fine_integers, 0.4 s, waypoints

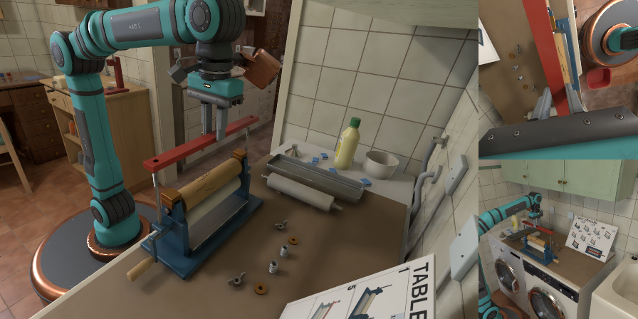R 531 -257 285, 0 0 -100, -87 49 0, 28. Base. Camera 626 -764 510, -6 87 -49, 99 10 7
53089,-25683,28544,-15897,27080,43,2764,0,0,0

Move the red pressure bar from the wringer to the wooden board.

60612,-29949,25921,-15903,27085,37,28,9,8,0
